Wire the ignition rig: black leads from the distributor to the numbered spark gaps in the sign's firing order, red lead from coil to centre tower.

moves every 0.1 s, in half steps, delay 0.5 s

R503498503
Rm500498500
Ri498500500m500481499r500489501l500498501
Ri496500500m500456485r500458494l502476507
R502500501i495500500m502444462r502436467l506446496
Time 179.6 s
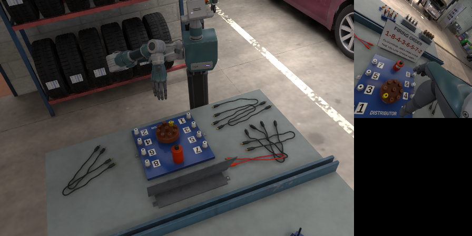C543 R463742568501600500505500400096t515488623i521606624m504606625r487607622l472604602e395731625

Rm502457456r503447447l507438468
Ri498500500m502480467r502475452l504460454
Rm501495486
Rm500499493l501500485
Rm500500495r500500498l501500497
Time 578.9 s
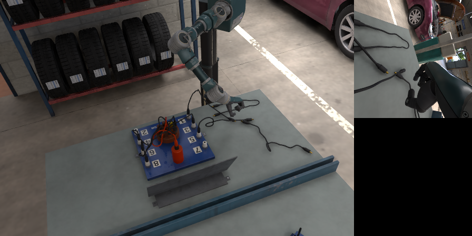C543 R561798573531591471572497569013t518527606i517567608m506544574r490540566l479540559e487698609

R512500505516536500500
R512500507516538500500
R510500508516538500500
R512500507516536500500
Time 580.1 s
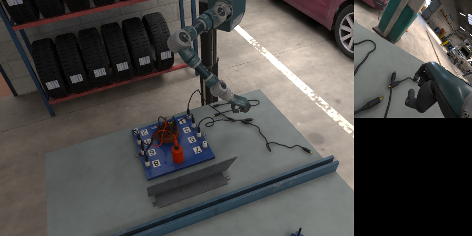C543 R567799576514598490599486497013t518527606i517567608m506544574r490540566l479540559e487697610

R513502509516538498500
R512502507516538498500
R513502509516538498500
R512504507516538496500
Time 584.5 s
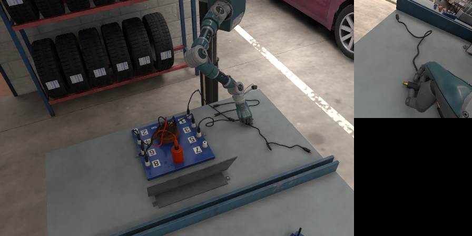C543 R580824586523596517518513402010t518529606i517565608m506543573r490540566l479540559e507716600

Ri501495500
Rt500501500i500499499
Rt500508497i501495496m500501500r500500499l500500499
Rt501514494i502489492m500501498r500500497l500500497
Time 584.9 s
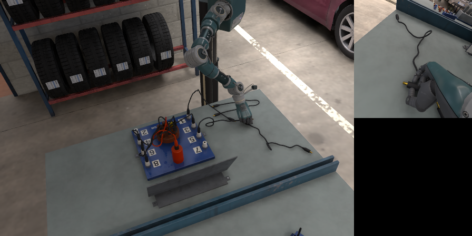C543 R580824586523596517518513402007t518529606i519559608m506543573r490540566l479540559e507716600

Rt502518492i504484489m500500497
R499504504m500500497r500500497
R499496504t501517491i504480487m500500497r500500497l501501498
R501482504t500517490m500500497l501501498
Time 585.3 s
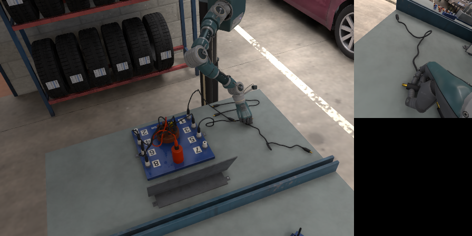C543 R580824586523596516517513402006t518528606i519555608m506543573r490540566l479540559e507716600

R501466504m500500497r500500497l500501498
R501448504t500513492i504484490m500500497r500500497l500500498
R499440504t499508494i502488493m500500497l500500498
R499442504i502489493r500501497l500501498
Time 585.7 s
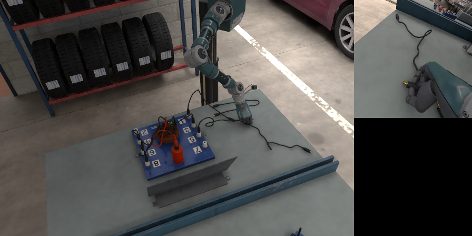C543 R580824586523596517518513402004t519531607i518557609m506543569r490540563l479540556e507716600

R499452502m500501498l500501498
R500472502t499507495
hold
Rm500501499r499502499
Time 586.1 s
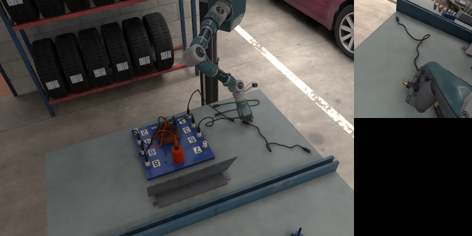C543 R580819586523596518518514403004t519531608i518557609m506543566r490540560l479541554e504713600

hold
hold
hold
hold
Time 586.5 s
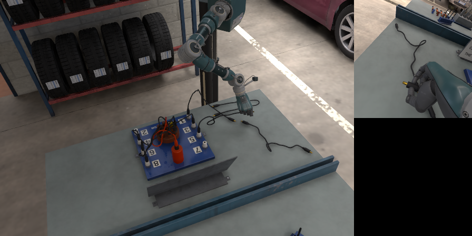C543 R580809586523596518518514403004t519531608i518557609m506544563r490541557l478542551e499709602

R499518502
R499538502
R501558504
R501564504
R500558502
R499542502t499505496i502491495e527522493
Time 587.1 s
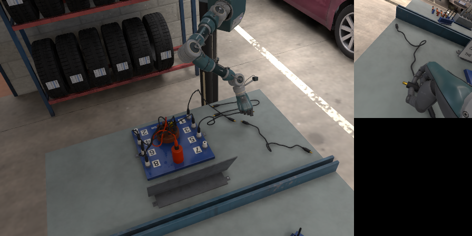C543 R580809586523596518518514403004t519531608i518557609m506545562r490542556l478542551e499709602

R499520502t500502499i501497499
Rt500499500i500501500
Rt500498500
Rt500497501i499502500
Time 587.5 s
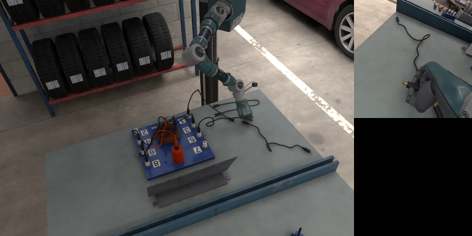C543 R580821586523596518518515403004t519531608i518557609m506545562r490542556l478542551e504714600

Rt500497501i499503500
Rt500494501i499508499m500500502r500499501l500499501
R499504504t499494499i499508499m500500505r501497503l500498504
Ri500505499m500499510r500498506l500499503
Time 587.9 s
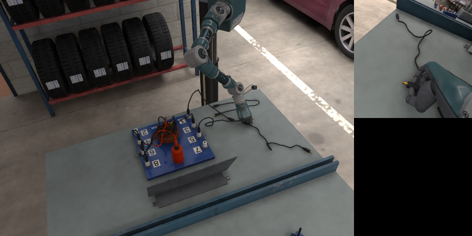C543 R580824586523596518518514403005t519531608i519558609m506545562r490542556l478542551e507716600

Rt499501498m500500511r500499504l501499505
R499506502t499504499m500500509r500500503l501499504
R499510502t500505500m500501508r500500502l501499504
R499512504t500503500m500502508r500500503
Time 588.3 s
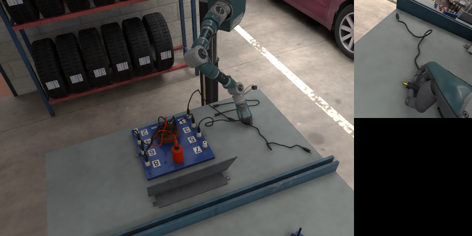C543 R580825586523596518518514403012t519526608i518563609m506544562r490542557l478541552e507716600

Rt500504500i500495500m500501503r500500504l500500502
Rm500501499
Rt500503500i500494500m500500497
R497512505t500498500i501494500
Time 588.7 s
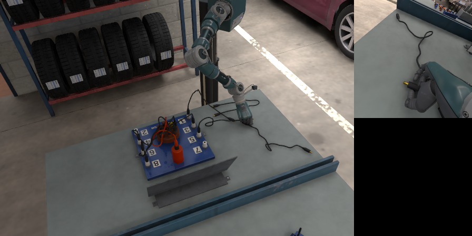C543 R580825586523596517518514403013t517526606i518566608m506543573r490540562l479539557e507716600

Ri501494500
Ri501494500
Ri501494500
Rt500503499i500497498
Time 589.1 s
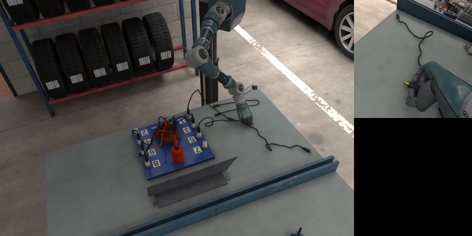C543 R580825586523596517518513402008t517530607i518562608m506543576r490540565l479539560e508716599

Rt501511496i501492494m500500497r500501499l500500498
Rt502517492i503487490r500500497l501500497
R496508507t502518491i504484489m500500497
R496500507t501516491i504483488m500500497r500500497l501501497
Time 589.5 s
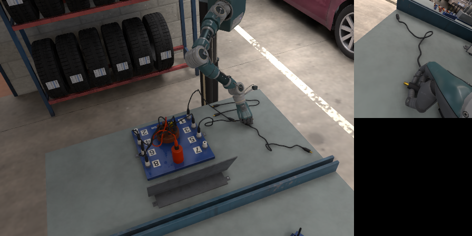C543 R580825585523596516518512402007t517527607i519556609m506543575r490539565l479539560e508717599

R496490507m500500497r500500497
R498474507m500500497r500500497l500500498
R500456506t501513492i504484489m500500497r500500497l500500498
R499444504t500508495i503488492m500500497l500500498
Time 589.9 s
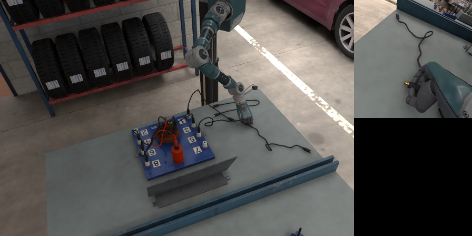C543 R580825585523596516518512402004t518531607i518556609m506544573r490540563l479539557e508717599

R501442504t500504497i502490494m500500497r500501497l500501498
R500446502m500500497l500501498
R500462502m500500497l500501498
R500480502m500500497r499501499
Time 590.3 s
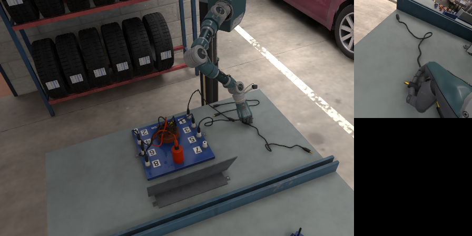C543 R580822586523596518518514403003t518532607i518557609m506544569r490540560l479540555e506715600

R501494504
Rm500501498r499502499l500501499
hold
R499496502
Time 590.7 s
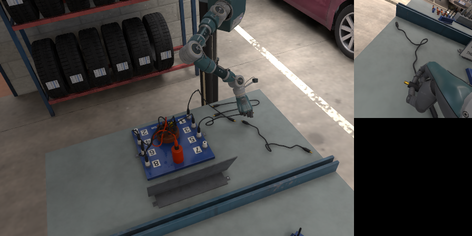C543 R580811586523596518518514403004t518532607i518557609m506544566r491541557l479541552e501710601

R499478502
R496454501
R494428500499500502500
R489410499499496504500
R486396495496492509500
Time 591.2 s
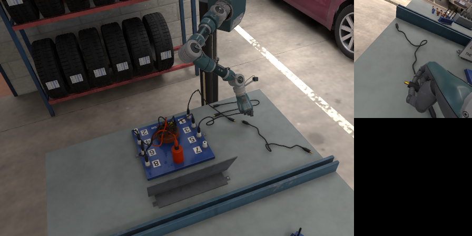C543 R580810586523596518518514403004t518532607i518557609m506545562r490542556l478542551e499709602

R484392494495486514500t499505496i502489493r500501500
R483392492495482520500
R481394490494478524500t499507495i503487491
R481398490490476525500t500509494i503486490
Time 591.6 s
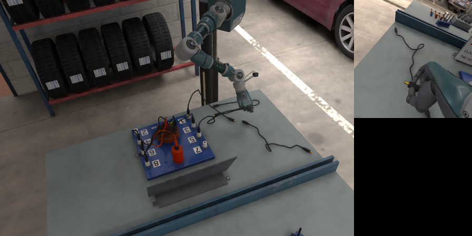C543 R579800586522596518518514403004t518532607i518557609m506545562r490542556l478542551e495706604

R479406491488474526500t500510493i504484489e483498513
R479414491488474528500t500512493i504483488
R479420491487474528500t501514491i504481486
R479426491486474526500
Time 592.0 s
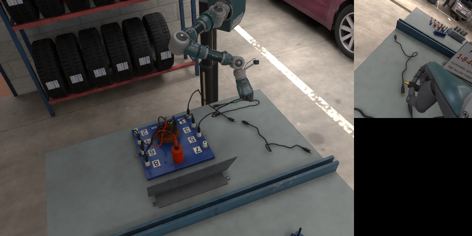C543 R575778584510598517526514404004t518532607i518557609m506545562r490543556l478542551e487699610

R479430491484474525500
R477434491484474525500i504482487
R475436492482474525500
R475436492481474523500
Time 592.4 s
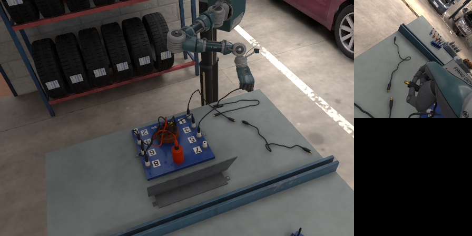C543 R570760582490599509540512409004t518532607i518557609m506545562r490543556l478542551e483698613

R473438490481474521500
R468440489481474521500
R466442488479476522500
R466446490480478519500
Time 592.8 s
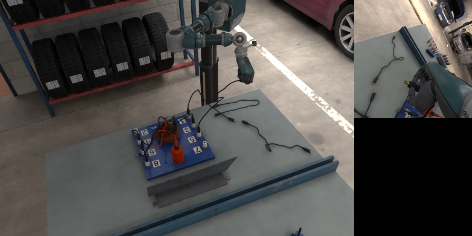C543 R565746579472596495554511416004t518532607i518557609m506545562r490543556l478542551e482698613

R468454489483480515500e474502527
R475468490486484510500
R480480493489490507500
R489490499493494506500
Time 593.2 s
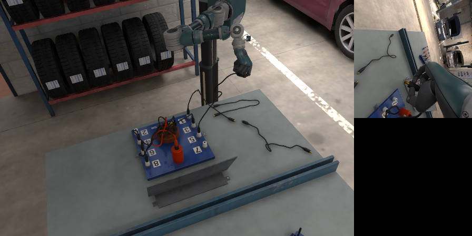C543 R558733575461589476567509426004t518532607i519557609m506545562r490543556l478542551e480697615

hold
Rt500512493i504483488
Rt499507495i502487491r500500499
Rt499503497i502490493
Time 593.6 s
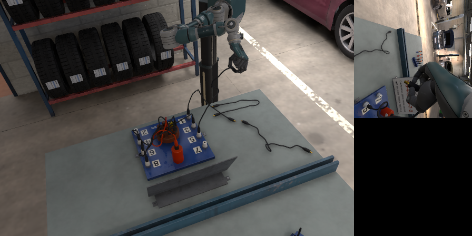C543 R552725572457581461575508434004t518532607i519557609m506545562r490543556l478542551e475697620

hold
hold
hold
hold
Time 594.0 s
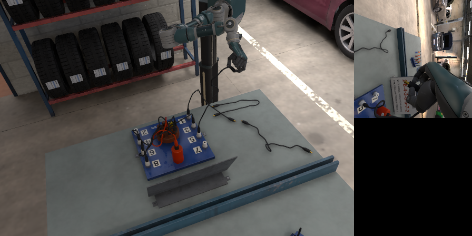C543 R551724572456580459576508435004t518532607i518557609m506545562r490543556l478542551e474697621

hold
B499498499
B495493495
B487485489
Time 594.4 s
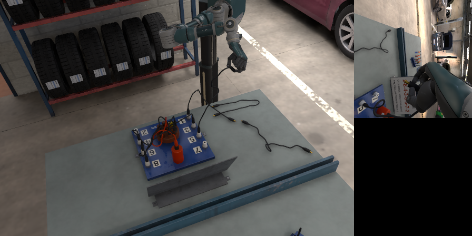C543 R551724572456580459576508435004t518532607i518558609m506545562r490543555l478542550e474697621

B478476482
B470468476
R490498502 B465462472
B461458469
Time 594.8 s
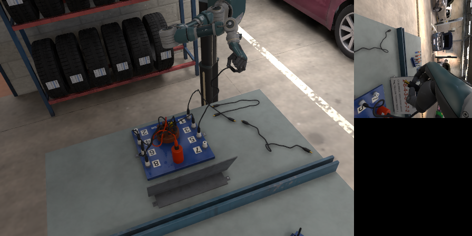C543 R551724572456580459575508435004t518532607i518558609m506545562r490543555l478542550e474697621

B460456467
R505498505500500500500 B459456467
B461458468
R503498505 B464462471
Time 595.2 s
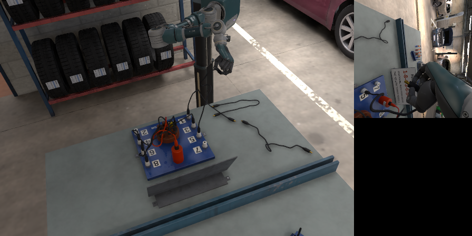C543 R530724569454580462572508431004t518532607i518558609m506545562r490543555l478542550e459697623

B470467474
B476474480
B484482486
B492491494
